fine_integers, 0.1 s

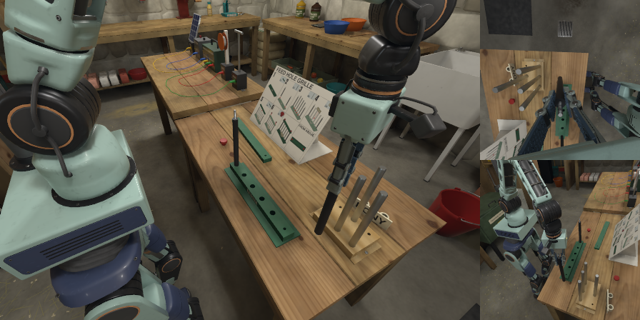R 442 -248 307, 0 0 -100, -97 -25 0, 19. Base. Camera 124 -415 621, 37 66 -65, 86 -50 -1
44215,-24826,30669,24772,-19272,52,1898,0,0,0

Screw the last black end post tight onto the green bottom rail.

42650,-20106,28743,26878,-16176,-59,0,-2,5,0
